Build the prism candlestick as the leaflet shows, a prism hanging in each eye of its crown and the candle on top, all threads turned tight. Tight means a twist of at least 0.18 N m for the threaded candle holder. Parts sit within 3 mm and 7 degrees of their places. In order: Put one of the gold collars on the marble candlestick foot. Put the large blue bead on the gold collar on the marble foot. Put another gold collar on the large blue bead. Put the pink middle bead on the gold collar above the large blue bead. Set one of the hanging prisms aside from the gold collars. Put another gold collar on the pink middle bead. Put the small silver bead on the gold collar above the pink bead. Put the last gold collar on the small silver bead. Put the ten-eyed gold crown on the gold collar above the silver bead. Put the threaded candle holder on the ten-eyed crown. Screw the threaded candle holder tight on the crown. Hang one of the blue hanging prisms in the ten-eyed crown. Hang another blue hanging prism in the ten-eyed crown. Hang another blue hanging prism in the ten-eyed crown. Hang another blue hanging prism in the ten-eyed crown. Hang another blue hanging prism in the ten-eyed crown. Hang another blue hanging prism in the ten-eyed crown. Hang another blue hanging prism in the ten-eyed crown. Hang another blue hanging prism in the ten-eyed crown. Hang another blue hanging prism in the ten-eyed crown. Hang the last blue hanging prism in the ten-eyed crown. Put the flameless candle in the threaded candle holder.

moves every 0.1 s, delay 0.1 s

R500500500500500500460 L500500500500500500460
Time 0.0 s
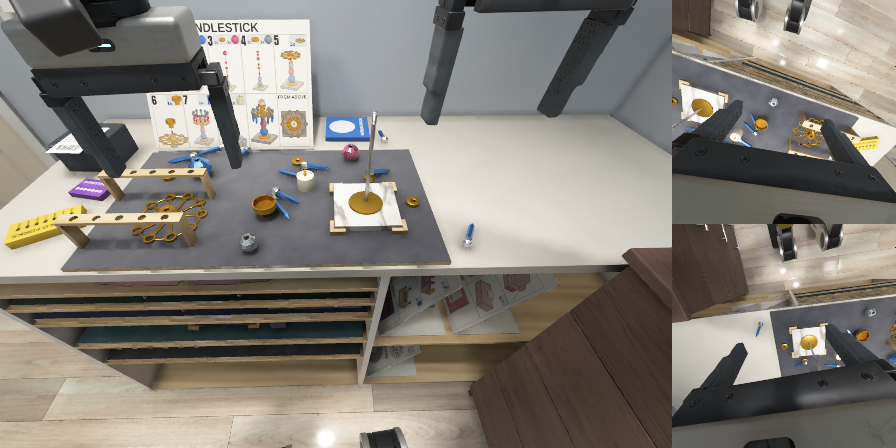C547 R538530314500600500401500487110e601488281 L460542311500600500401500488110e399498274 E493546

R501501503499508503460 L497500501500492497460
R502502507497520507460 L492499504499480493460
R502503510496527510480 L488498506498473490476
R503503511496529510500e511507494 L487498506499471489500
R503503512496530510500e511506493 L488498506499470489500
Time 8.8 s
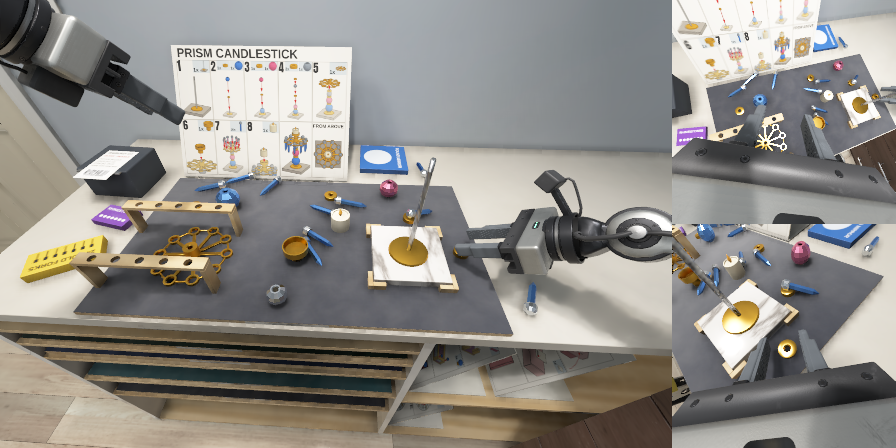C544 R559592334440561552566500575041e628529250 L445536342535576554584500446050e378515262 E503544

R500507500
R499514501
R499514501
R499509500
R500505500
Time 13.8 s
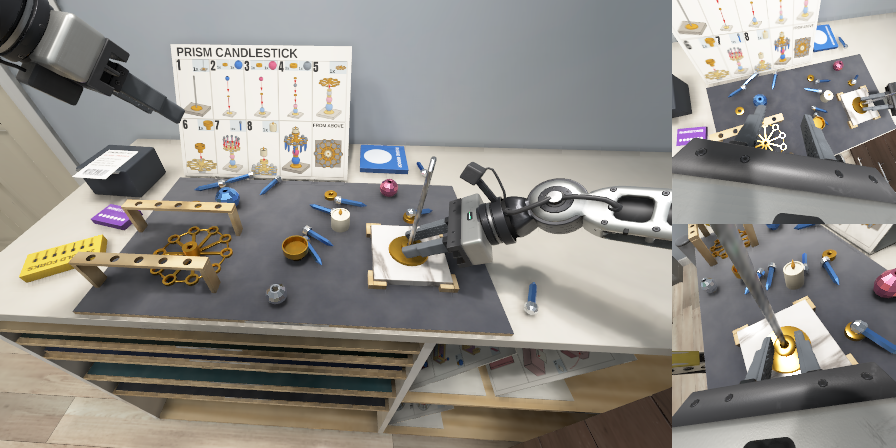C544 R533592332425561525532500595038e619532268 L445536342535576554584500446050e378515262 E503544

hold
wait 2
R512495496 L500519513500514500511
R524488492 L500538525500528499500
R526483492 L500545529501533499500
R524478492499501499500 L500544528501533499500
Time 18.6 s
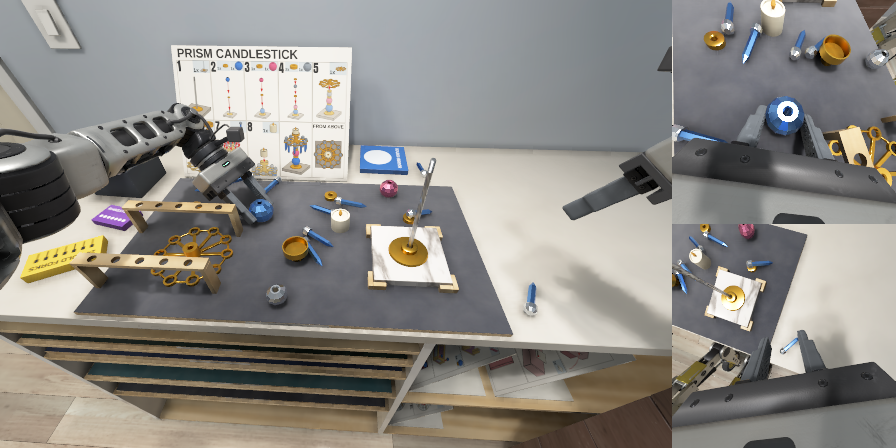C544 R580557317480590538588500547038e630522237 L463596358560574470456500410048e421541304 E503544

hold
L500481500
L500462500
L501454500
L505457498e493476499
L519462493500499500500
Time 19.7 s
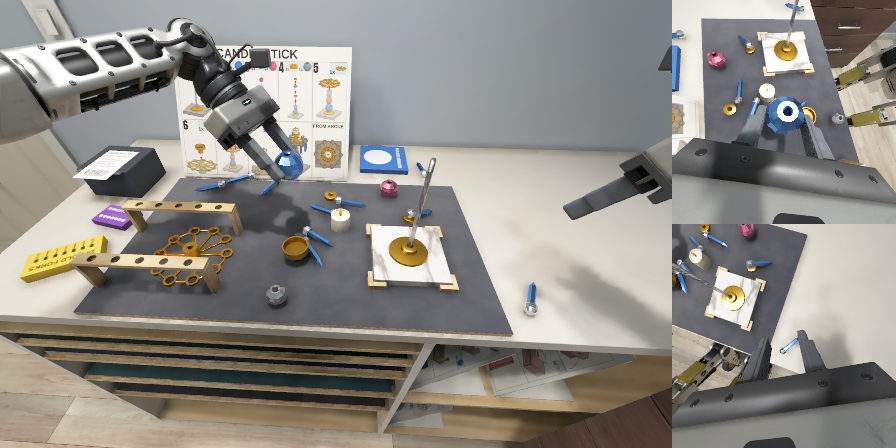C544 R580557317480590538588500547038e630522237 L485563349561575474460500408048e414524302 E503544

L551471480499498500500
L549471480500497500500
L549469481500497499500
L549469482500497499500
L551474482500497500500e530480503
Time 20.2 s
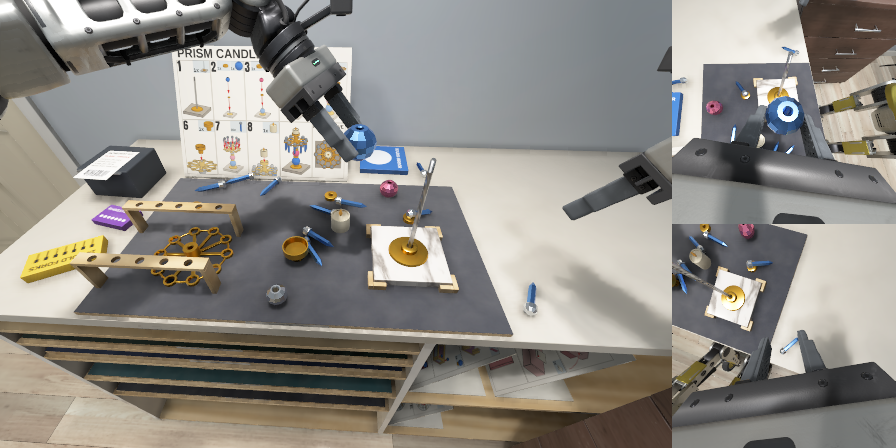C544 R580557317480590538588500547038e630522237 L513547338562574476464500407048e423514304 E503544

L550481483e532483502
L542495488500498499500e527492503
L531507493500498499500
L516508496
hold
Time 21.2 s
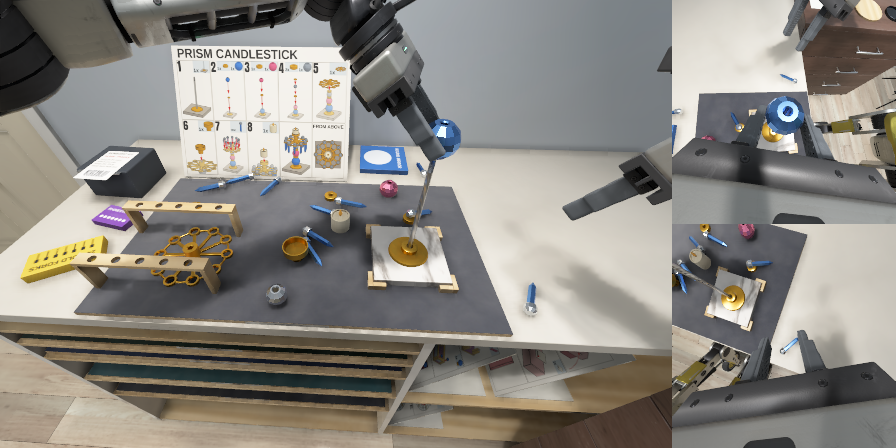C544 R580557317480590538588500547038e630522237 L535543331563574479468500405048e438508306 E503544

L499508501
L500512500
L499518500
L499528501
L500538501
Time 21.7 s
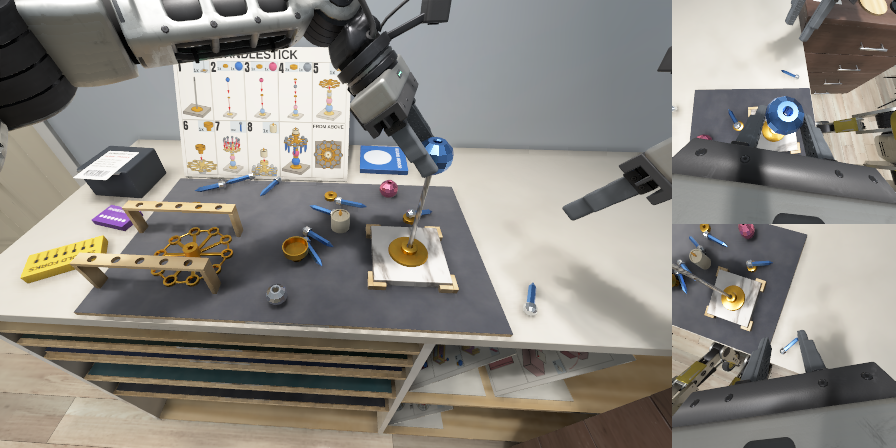C544 R580557317480590538588500547038e630522237 L535551331564574478468500405048e437511306 E503544

L499543501
L499543500
L499543500
L499543501e502518502
L499542501e504518502
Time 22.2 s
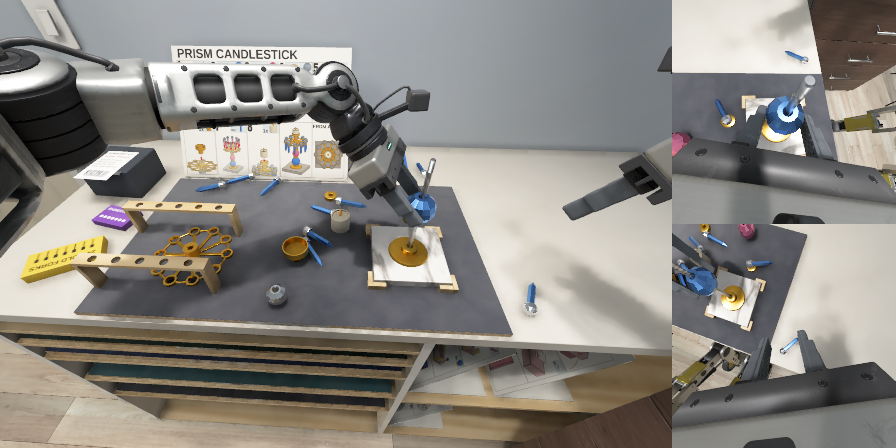C544 R580557317480590538588500547038e630522237 L535574331564574478468500405048e437523308 E503544

L499539501e504521502
L499526501
L499511501501500500510
hold
hold
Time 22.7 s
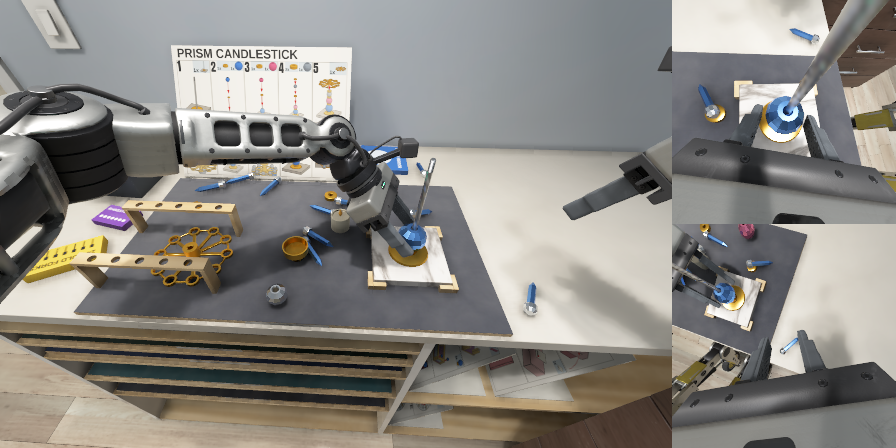C544 R580557317480590538588500547038e630522237 L535588331563574479468500405058e438531309 E503544

L500500500
hold
L500500500
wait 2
R485500522500501500503 L487495505
R471500544501502500500e484469547 L473489509
R464500552501502500500 L469484510
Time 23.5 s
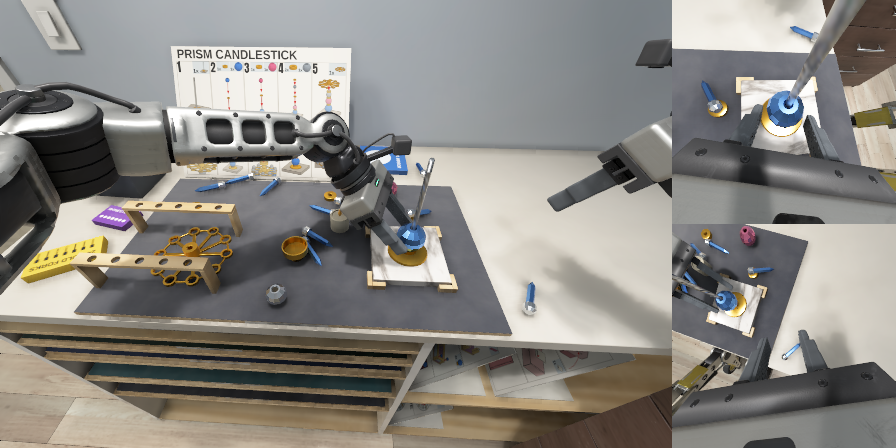C544 R576557324480590538589500546041e629519242 L530587333563574479468501405058e436531309 E503544

R465500551502503501500 L472480507499499500500
R464504548502503501500 L466480503499492502500
R462507545502503500500 L456483499499485504500
R457511541502503501500 L449484496498480505500e453471477
R455515537502502501500 L446484495498477506500
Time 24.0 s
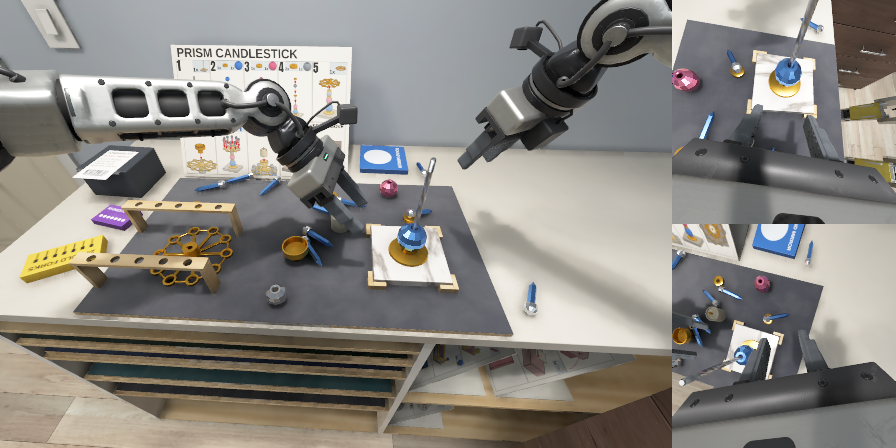C544 R558559348482590540591500542041e614507270 L513578335564576486480499402058e418523304 E503544

R454518534502502501500e459500538 L445485494498476506500
R453520532502503501500 L444486493497476506500
R451522529502503500500 L443486493497476506500
R450523525502503500500 L443485493498476506500
R448524520502503501500 L442485493498476506500
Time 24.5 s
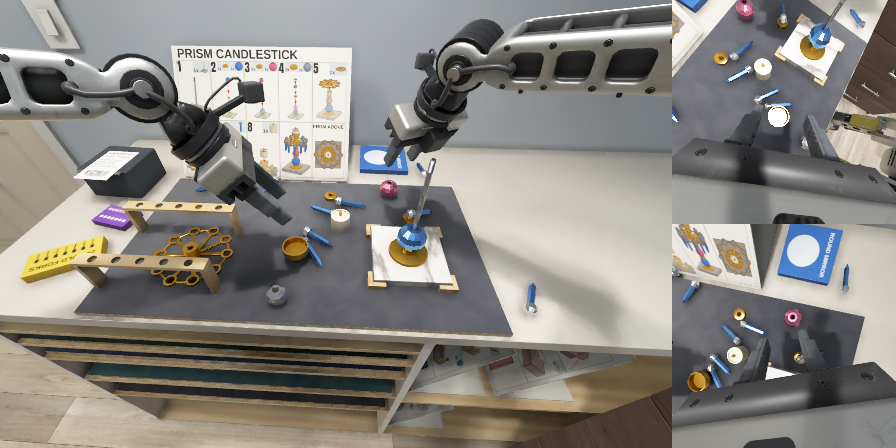C544 R529571368483588543593500537041e590509291 L478569331554583513531495405058e394510284 E503544

R447525516502502501500 L442486493497476506500
R447526515502502501500 L442486493497476507500
R451527515502503501500 L441486493497476507500
R465532510 L440485493498476507500
R481534505 L444487493498477507500
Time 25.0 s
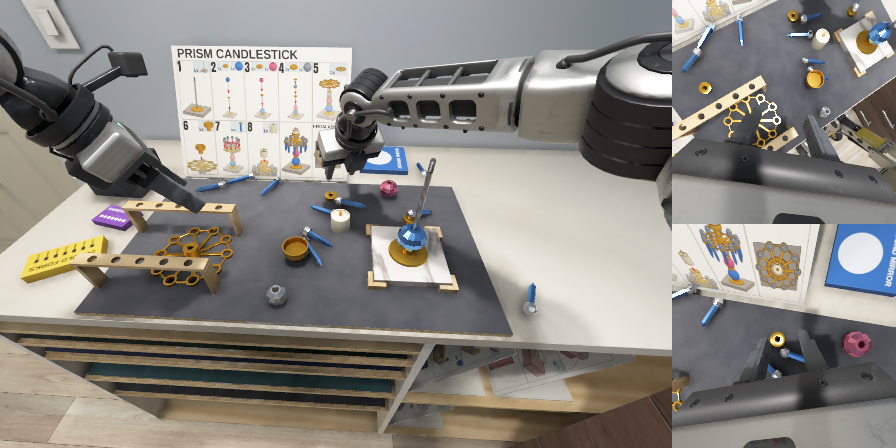C544 R504583376484587546594500533041e563520301 L450561328537588530567497426058e378514261 E503544

R493522503 L466492496498486505500
R498507501501500500500 L488497499
hold
hold
R501500501
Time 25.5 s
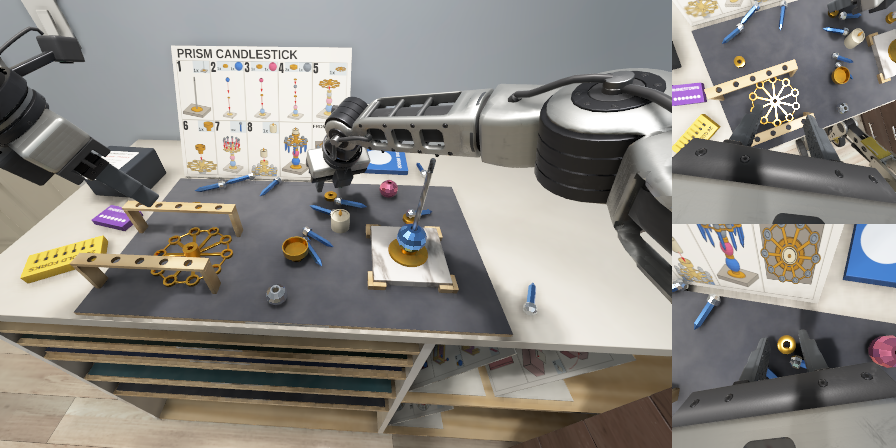C544 R498593378484587547595500533041e556526302 L434557326525591535581500442058e374519253 E503544

L500500500500499500500
R500504500
R500511499 L500500500500500500500
R500515499
R500512500
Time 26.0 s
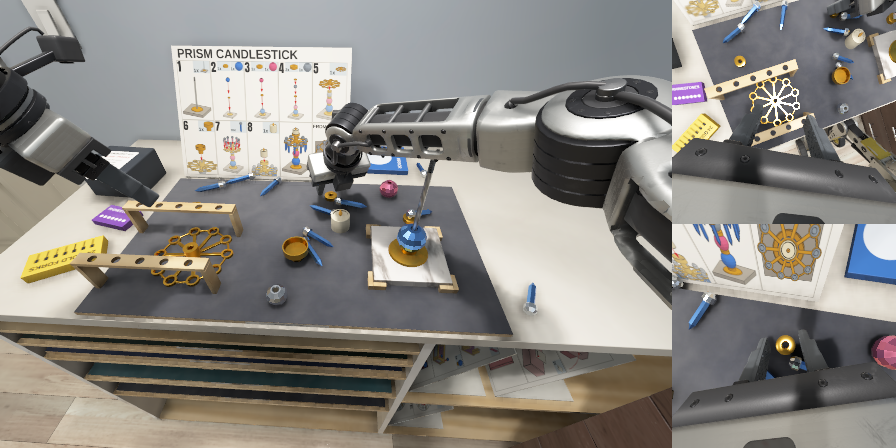C544 R498596378484587547595500533041e556527302 L434557326524591535582500443058e374519253 E503544

R500507500
R500503500
R500502500
hold
hold
R500501499500500500479
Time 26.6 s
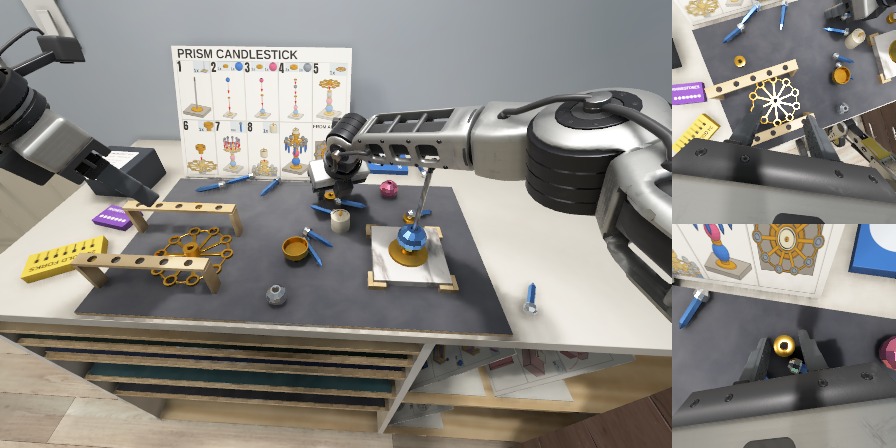C544 R498599378484587547595500532041e555529302 L434557326524591535582500443058e374519253 E503544

hold
hold
R501500500
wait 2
R501484499
R503467497e507475499
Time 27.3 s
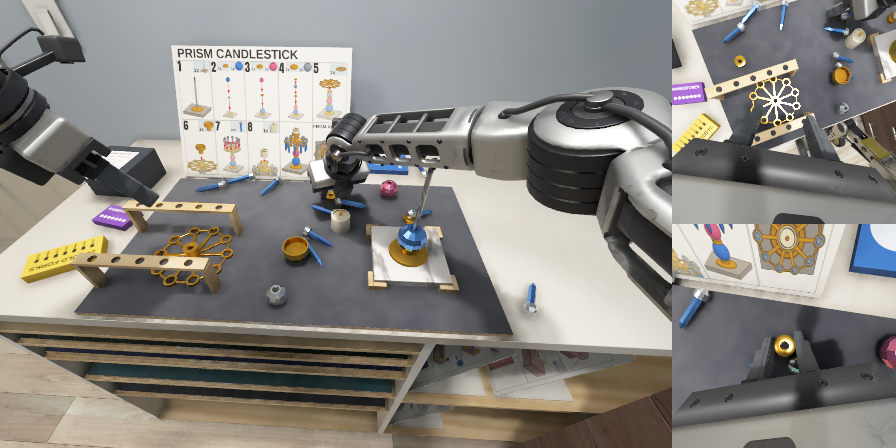C544 R499598377484587547595500533028e556529302 L434557326524591535582500442058e374519253 E503544

R508457489500497500500
R515458480500493500500
R520458476500492500500
R520458474499492500500 L500500500
R520458472499492500500
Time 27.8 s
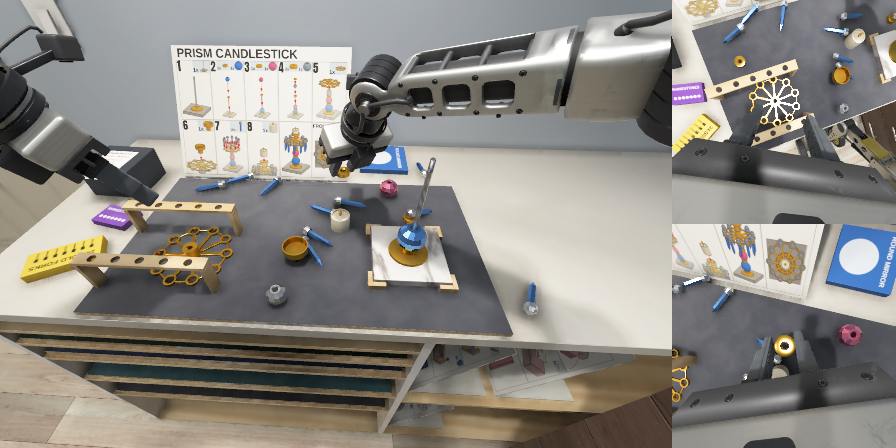C544 R506575368479586546591500541028e569513299 L434557326524591535582500442058e374519253 E503544

R521460471499492500500
R524463470499492500500
R525465468500492500500
R526467467500492500500
R527469466499492500500
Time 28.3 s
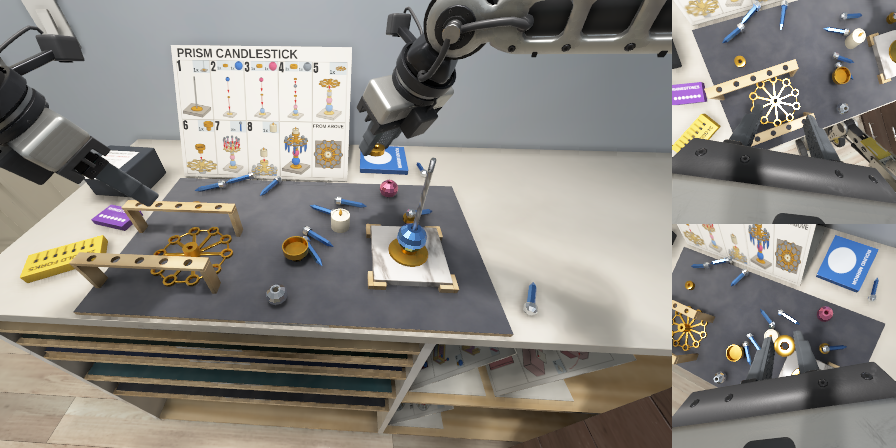C544 R518554352473586543584500554028e590502288 L434557326524591535582500442058e374519253 E503544

R528472465499492500500
R528476465499492500500e532497470
R522491472499493500500e525501475
R515505480500496500500e518507484
R508508490500498499500e510506492
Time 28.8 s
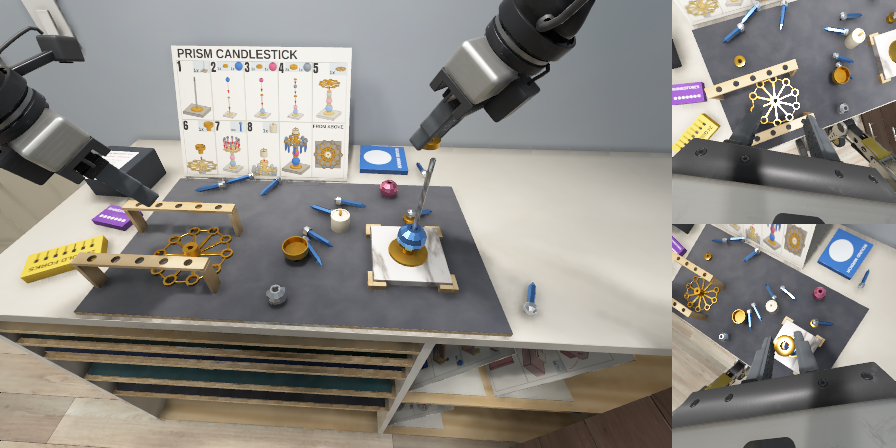C544 R532543334467586538576500565028e608499273 L434557326524591535582500442058e374519253 E503544

hold
R500500500
hold
hold
hold
R501502501
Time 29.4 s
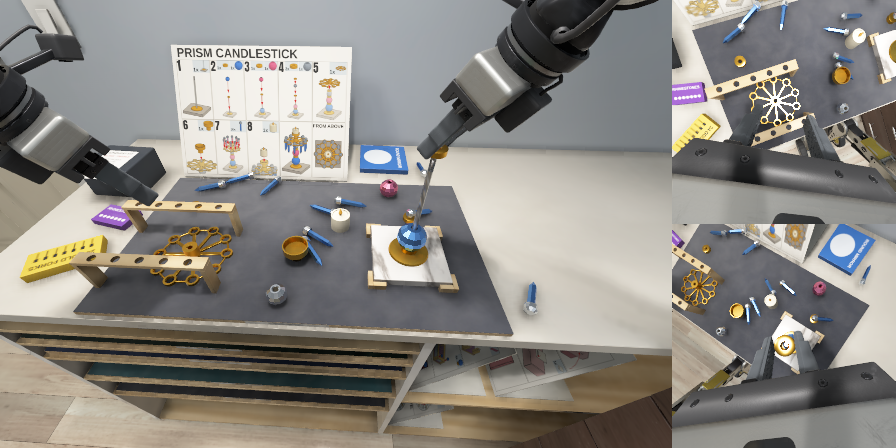C544 R533545333467587538575500566028e610501271 L434557326524591535582500443058e374519253 E503544

R501504501
R501506500
R500509500
R500513500
R500517500
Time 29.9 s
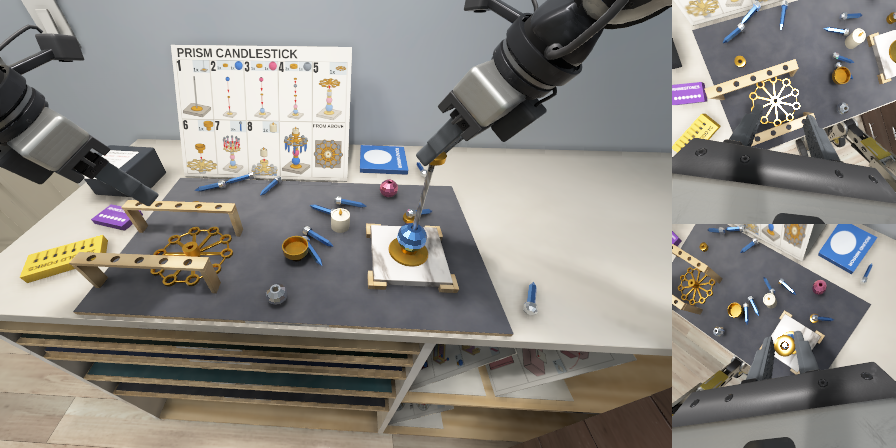C544 R533548333467587538575500566028e611502271 L434557326524591535582500442058e374519253 E503544

R500526500
R500536500
R500541500
R501540500e500512506
R500540500e500512506
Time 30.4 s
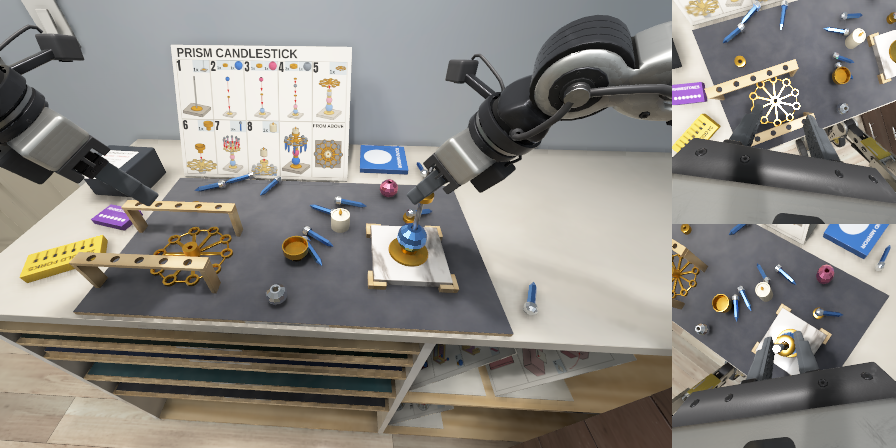C544 R533566333467587538575500566028e612508273 L434557326524591535582500442058e374519253 E503544

R500538500e499513507
R500525500e500509504
R500509500500500500510
R500502500
hold
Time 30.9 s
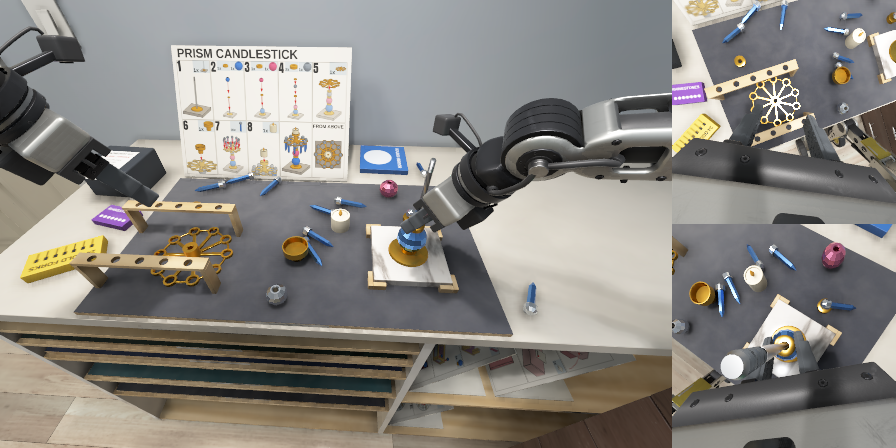C544 R533579333467587538575500566038e611513276 L434557326524591535582500442058e374519253 E503544

hold
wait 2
R509494490
R518488481
R520482480
R520482486
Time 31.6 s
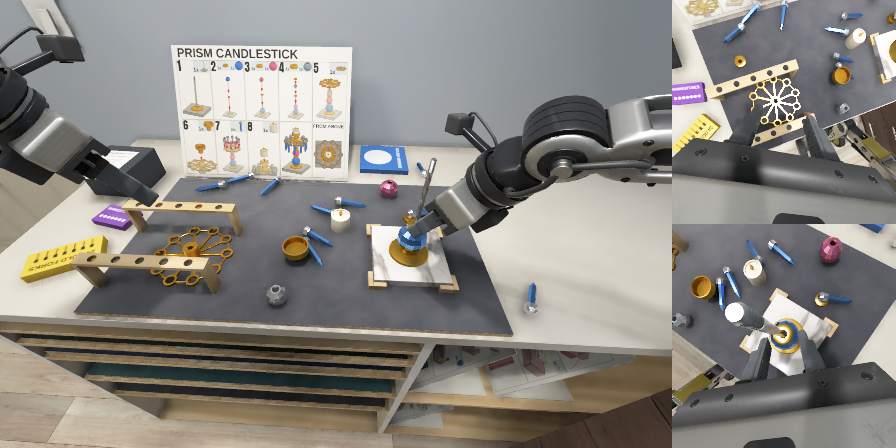C544 R537577329467587538575500566038e615513271 L434557326524591535582500442058e374519253 E503544

R528491501
R537501517
R536507532
R527507543500500500515e494503512
R514507550e485499525
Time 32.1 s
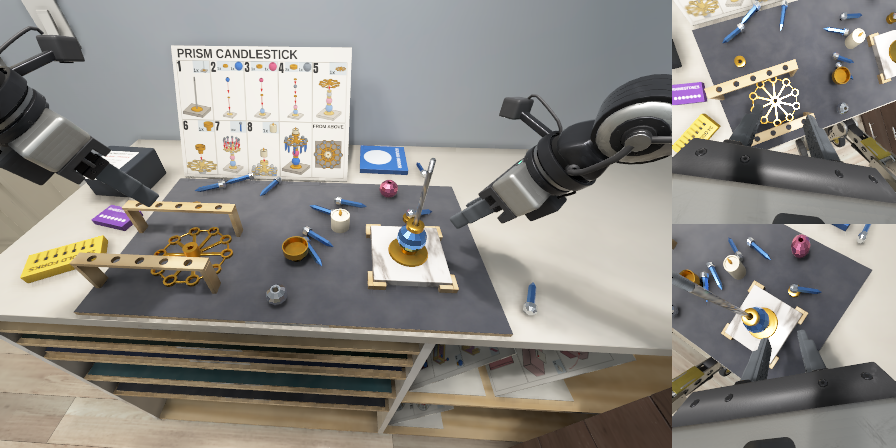C544 R554573333467587538575500566038e622517261 L434557326524591535582500442058e374519253 E503544

R503507553e478501534
R490507552e471502539
R480506549e465503541
R471505546e461505539
R464506542e457507537
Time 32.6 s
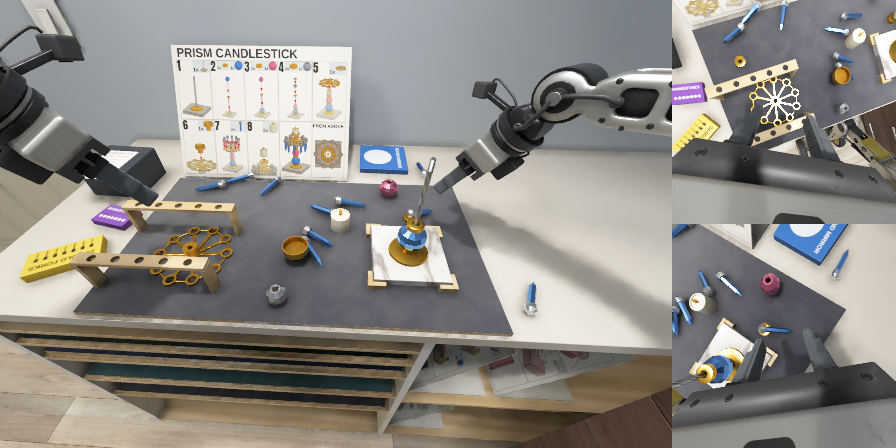C544 R553577361467587537575500566053e609517280 L434557326524591535582500443058e374519253 E503544

R458506536e455507532
R457509528
R467518517
R481525508
R492517503
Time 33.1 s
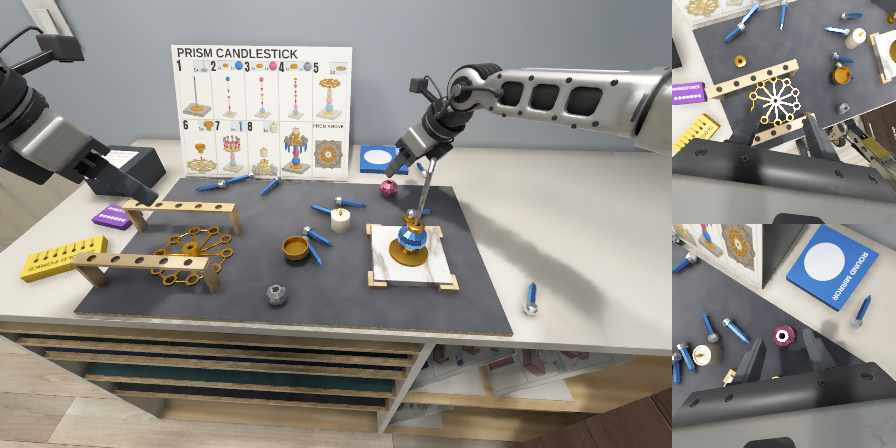C544 R534583378467587537575500566053e587523296 L434557326524591535582500443058e375519253 E503544

R498505501
hold
hold
R499508500
R499516500
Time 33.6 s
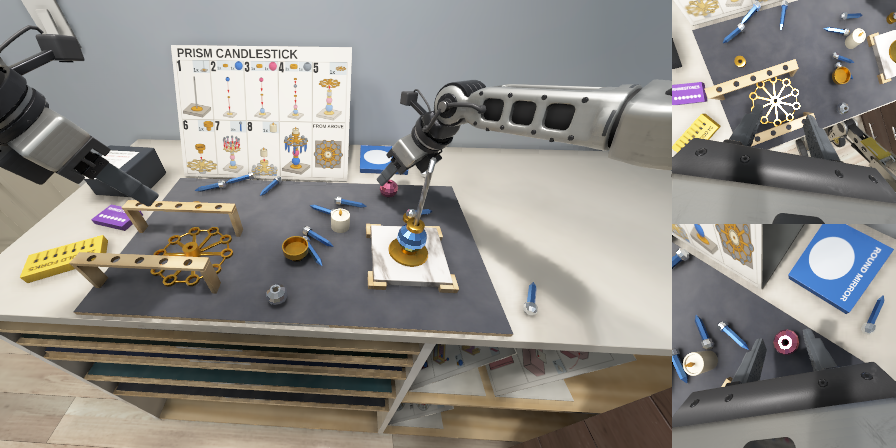C544 R532587379467587538575500566053e585525297 L434557326524591535582500442058e374519253 E503544

R499519501
R500518501
R500514500
R500509500
R500505500
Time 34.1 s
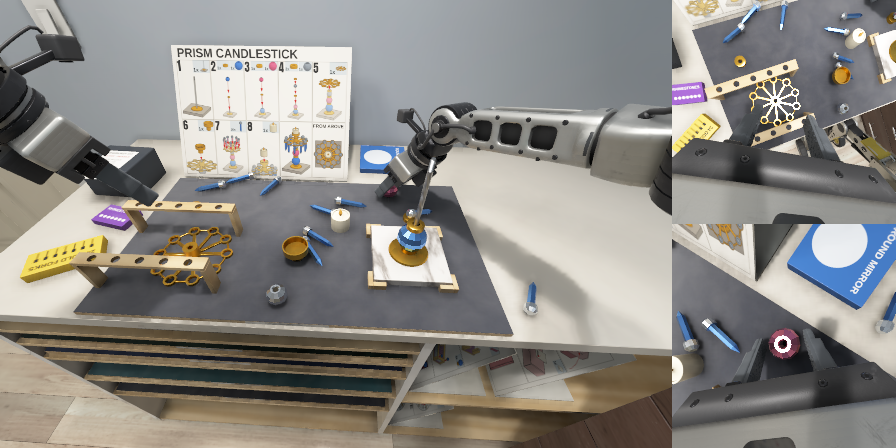C544 R532596379467587538575500566053e583530297 L434557326524591535582500443058e374519253 E503544

hold
hold
R500500500500500500479
hold
hold
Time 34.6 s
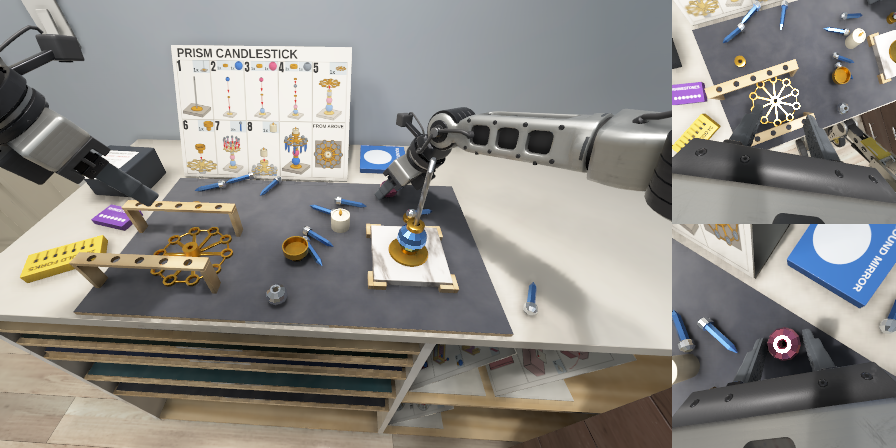C544 R532597379467587538575500566040e583531298 L434557326524591535582500443058e374519253 E503544

hold
hold
R500500500500500500490
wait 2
R500482499
R501464495
R501455485500497500500
R501454475499494500500
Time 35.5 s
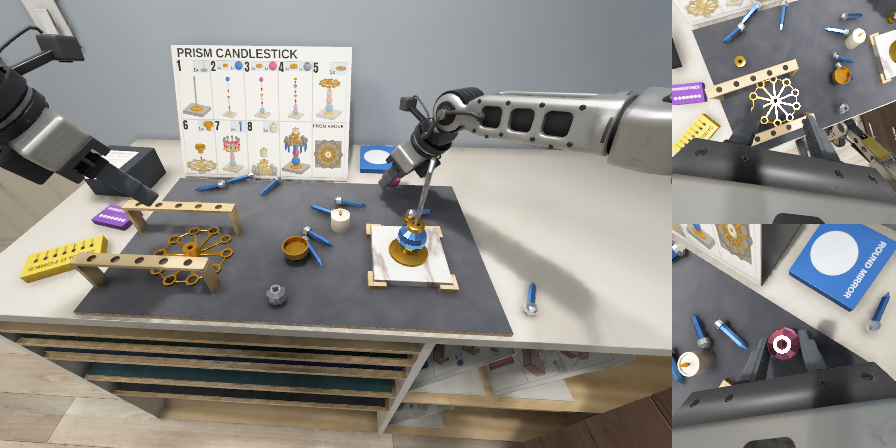C544 R532587377467587538575499566040e585526297 L434557326524591535582500442058e374519253 E503544

R501452470499494500500
R501452468500494501500e522471482
R501454466500493500500
R501457464499493500500
R501459461499494500500
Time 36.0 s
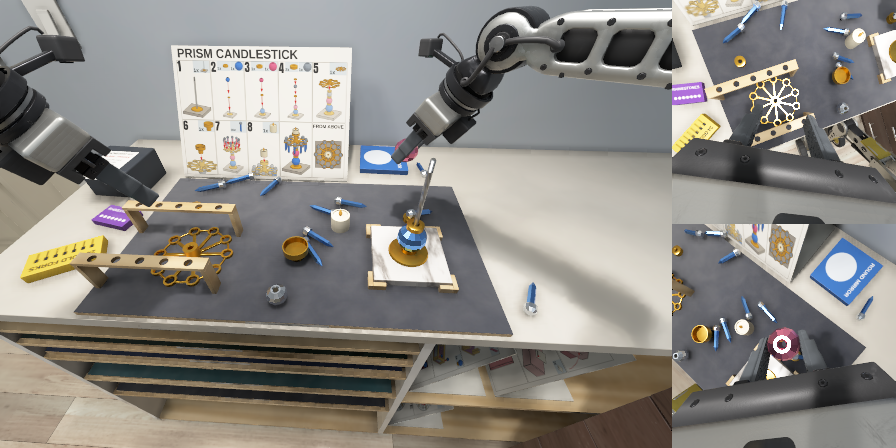C544 R532561360463586534566499575040e598511287 L434557326524591535582500442058e374519253 E503544

R502461458499494500500
R502463456499493500500
R502468457499493500500
R501486464499495500500
R501503473499497500500e512500486
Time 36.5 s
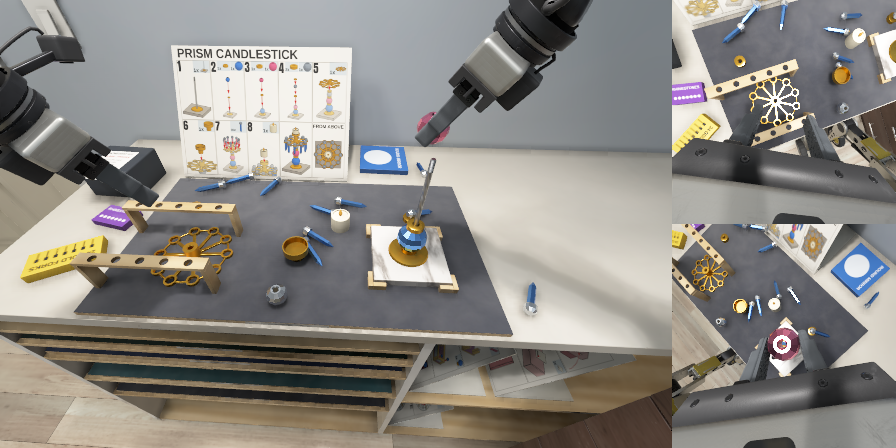C544 R533542337459587529557499582040e608503274 L434557326524591535582500442058e374519253 E503544

R500506485e507500492
R500502495e502500497
R500500500500499500500
hold
hold
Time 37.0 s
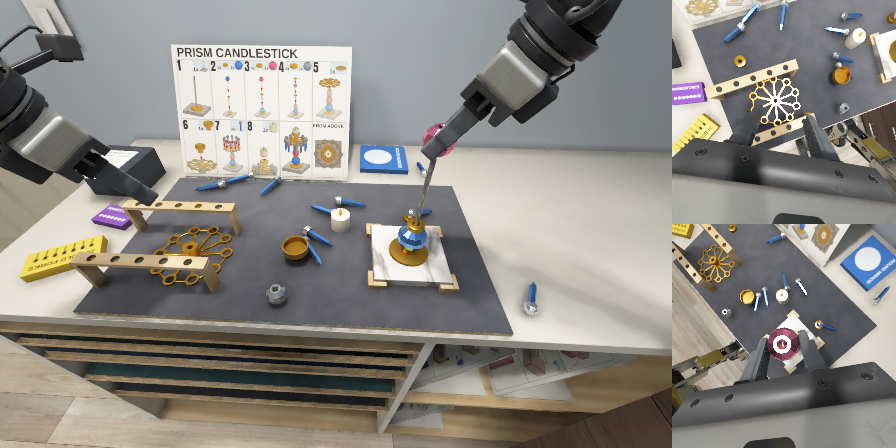C544 R534544332459587528555500583040e611503270 L434557326524591535582500443058e374519253 E503544

R500502500
R500504501
R500507501
R500509500
R500512500
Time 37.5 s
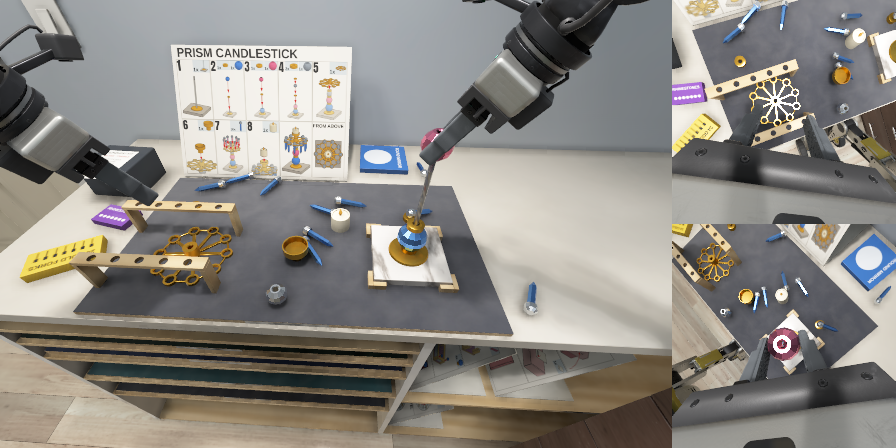C544 R533546332459587528555500583040e611504271 L434557326524591535582500443058e374519253 E503544

R500517500
R500525500
R500533500
R500536500
R500536500e502510503
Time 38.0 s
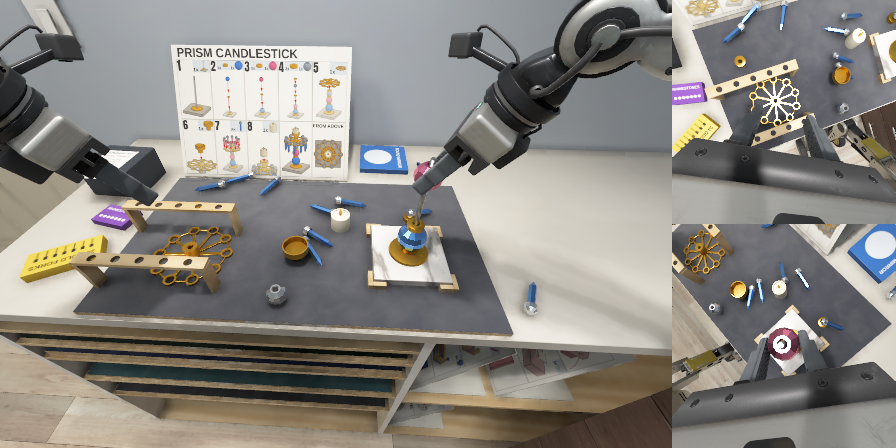C544 R533559332459587528555500583040e613508272 L434557326524591535582500442058e374519253 E503544

R500536500e501508503
R500534499
R500522500
R500509500500500500510
R500502500
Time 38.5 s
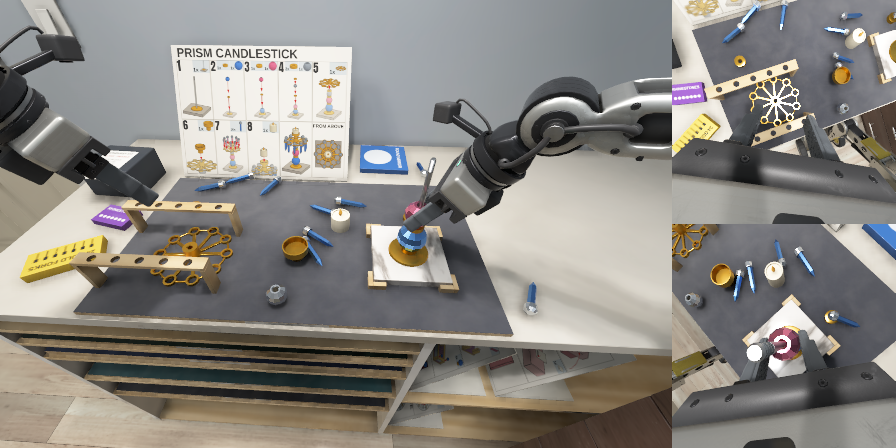C544 R533576332458587528555500583044e613514274 L434557326524591535582500442058e374519253 E503544

hold
hold
R513495492
R525488484
R526481482
R522479488500498500500
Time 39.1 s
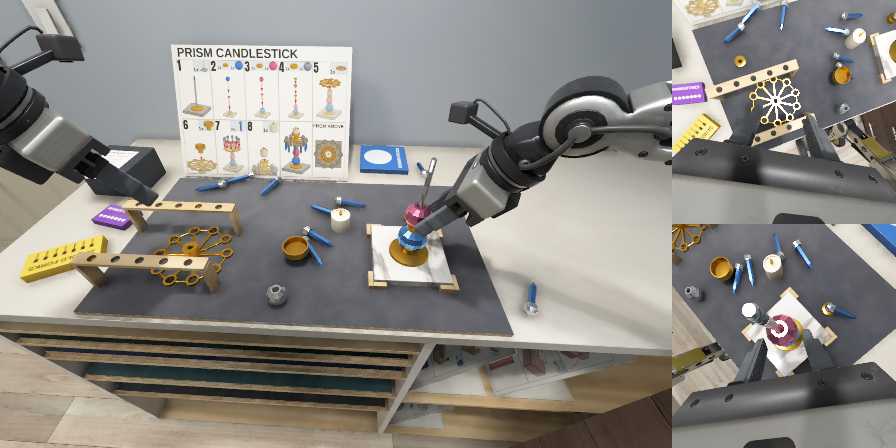C544 R539573329459587528555500583050e617514268 L434557326524591535582500442058e374519253 E503544

R513487508499487497500
R506497528499475493500
R501508537499470492500
R500514538500468492474
R501518538500467492500
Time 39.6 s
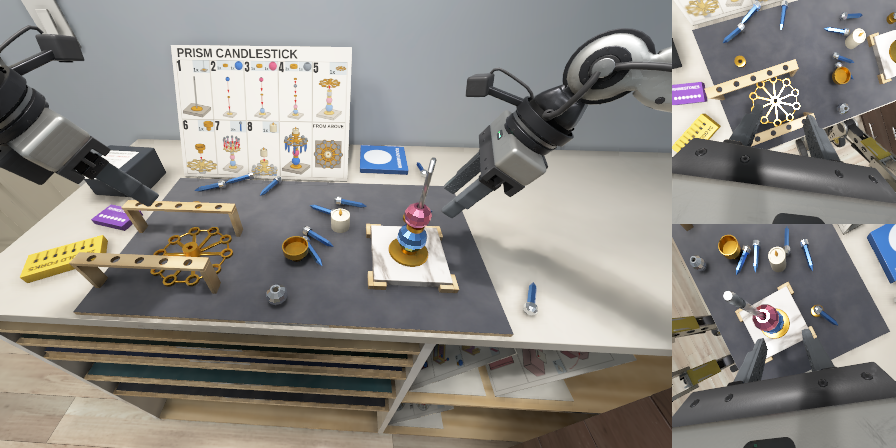C544 R546569336459590514527498596050e614515273 L434557326524591535582500443058e374519253 E503544

R502521537500468492500e457509540
R503522535500469492500
R503522532501471492500
R502527524501478495500
R502533516500487497500
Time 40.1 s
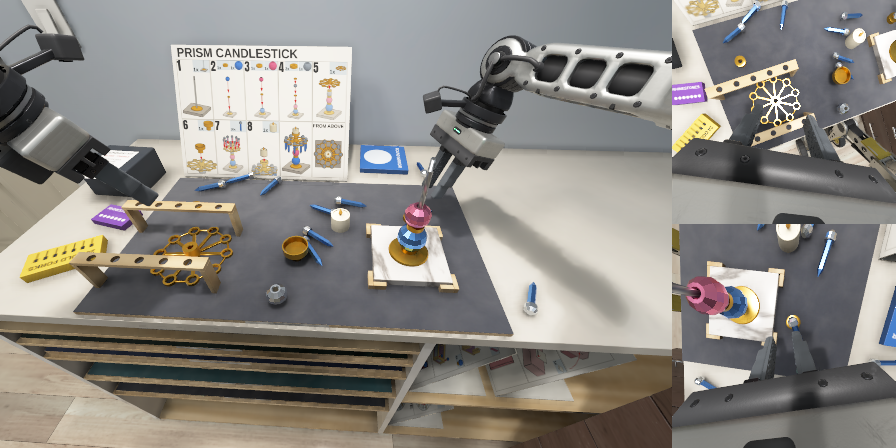C544 R546579354469595492472499596024e590522294 L434557326524591535582500443058e374519253 E503544

R502524508501495498500
R501509503
R501501501501500499500
hold
hold
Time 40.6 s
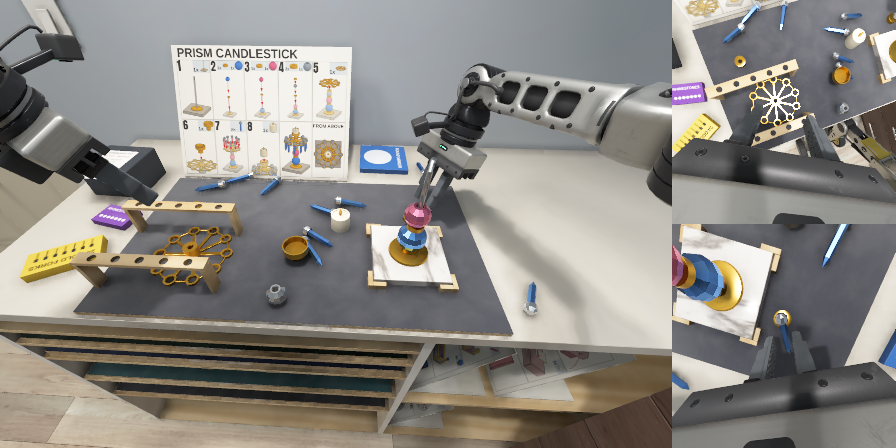C544 R547590360475596488456500590024e582528298 L434557326524591535582500442058e374519253 E503544

R500509501
R501520501500501500500
R500521501
R500513500
R500506500
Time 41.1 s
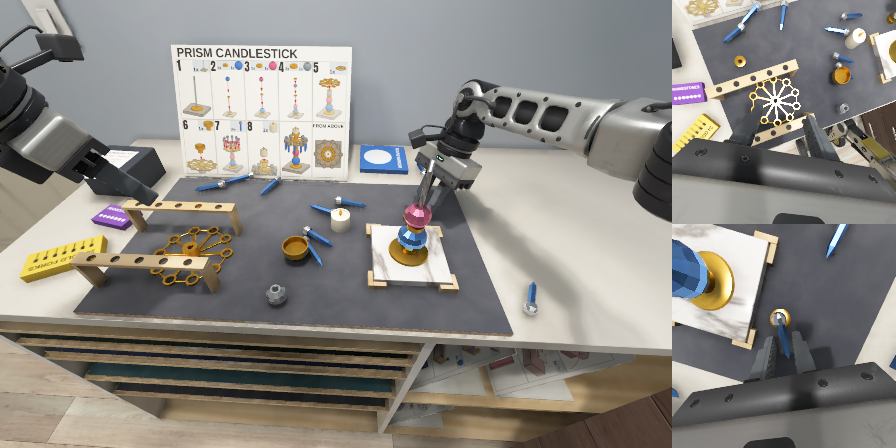C544 R547596360475596488456500590024e581531298 L434557326524591535582500443058e374519253 E503544

hold
hold
R500500500500500500476
hold
hold
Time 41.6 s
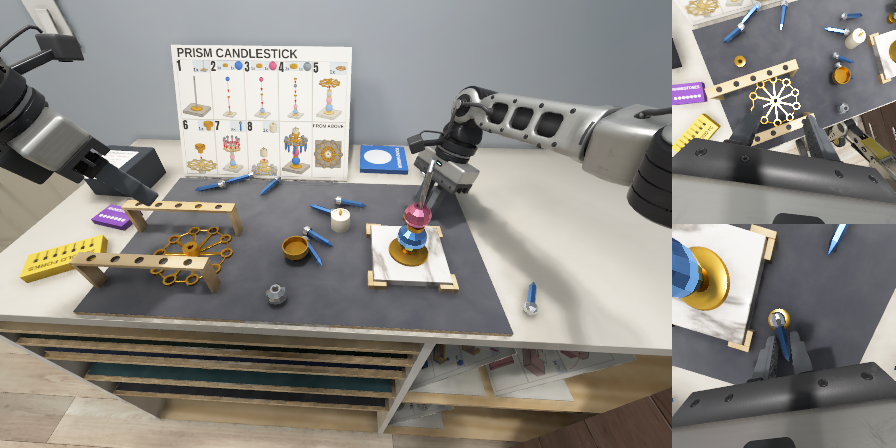C544 R547598360475596488457500590011e581532298 L434557326524591535582500443058e374519253 E503544

hold
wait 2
R502484501500500499500
R508471504502499497500
R526480514505499490500
R541500523507500484500
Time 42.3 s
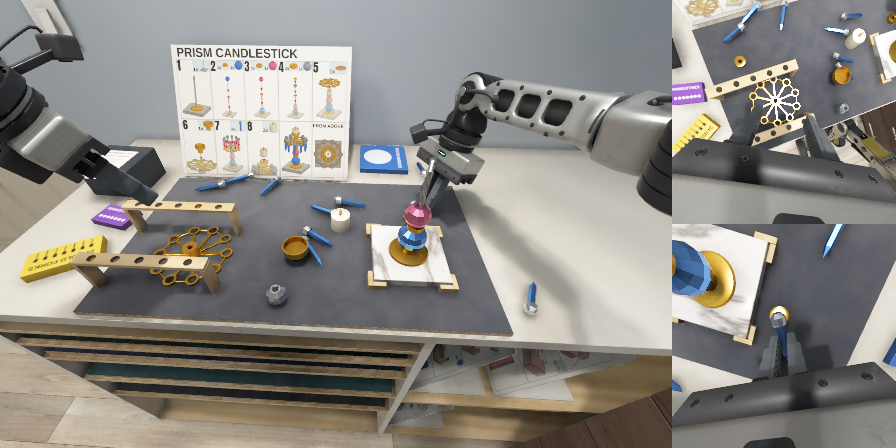C544 R548593360476596489456500590010e582528298 L434557326524591535582500443058e374519253 E503544

R531514518506500489500
R513519508503500495500
R504513502
hold
hold
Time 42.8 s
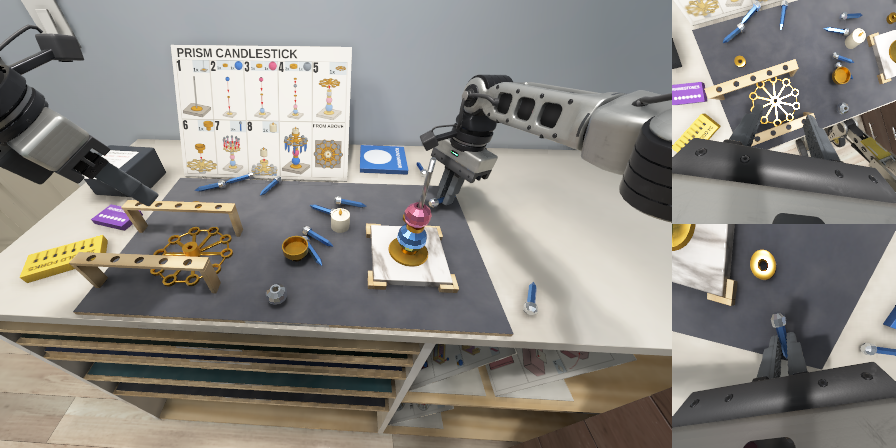C544 R561596368493600497456500590010e578530299 L434557326524591535582500443058e374519253 E503544

hold
R499504500
R499508501
R499507501
R499504500500500500511
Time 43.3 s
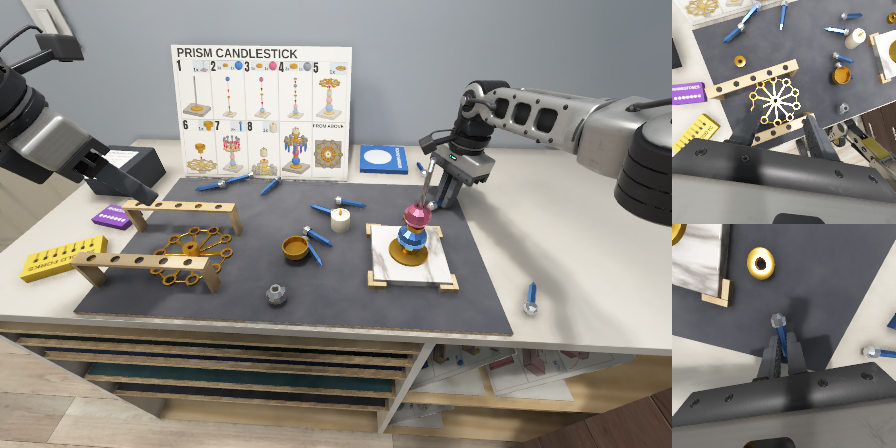C544 R561598368493600497456500590010e577531299 L434557326524591535582500442058e374519253 E503544

hold
hold
hold
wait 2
R499488499
R496476497499500502500
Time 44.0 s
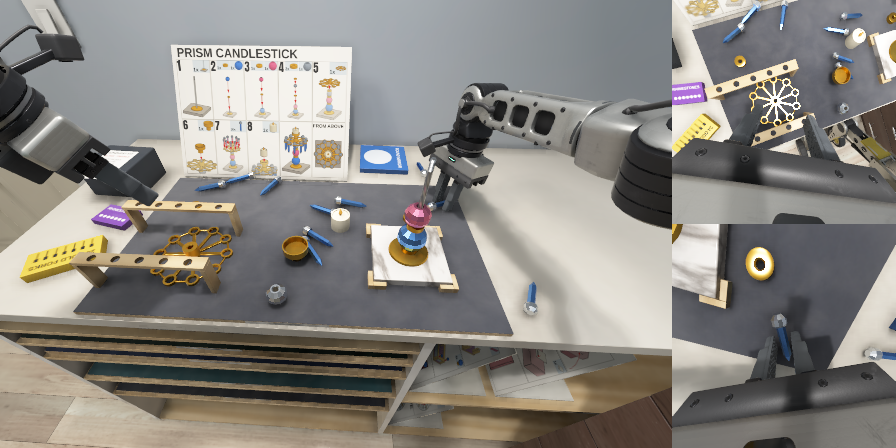C544 R561599368493600497456500590021e577532299 L434557326524591535582500442058e374519253 E503544

R481476489495499511500
R465482481490500520500
R457485477488500524500
R457490477488500523520
R471506484492500515500e501510499
